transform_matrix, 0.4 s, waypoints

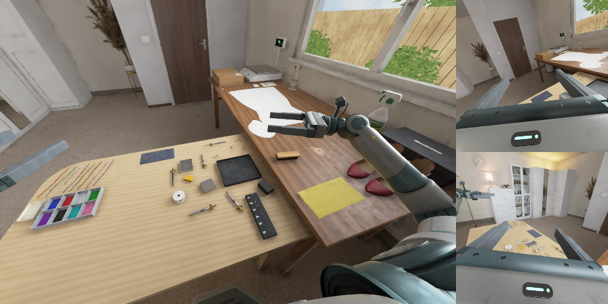R 566 -331 363, 54 84 -7, 83 -55 -14, 128. L 563 348 423, 91 -41 -7, -41 -90 -11, 128. Base. Head -17 41. Camera 133 -25 654, 72 -22 -66, -29 -96 0
right matrix: 0.158 0.826 0.541 0.566 -0.019 -0.545 0.838 -0.331 0.987 -0.143 -0.071 0.363; gripper: 0.128
left matrix: 0.019 -0.415 0.910 0.563 -0.133 -0.903 -0.409 0.348 0.991 -0.113 -0.072 0.423; gripper: 0.128
base: 0.000 0.000 0.000
head: -0.299 0.722

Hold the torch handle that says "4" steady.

right matrix: 0.157 0.826 0.541 0.566 -0.019 -0.545 0.838 -0.331 0.987 -0.142 -0.070 0.363
left matrix: 0.017 -0.415 0.910 0.563 -0.132 -0.903 -0.409 0.348 0.991 -0.113 -0.071 0.423
base: 0.093 0.067 0.021
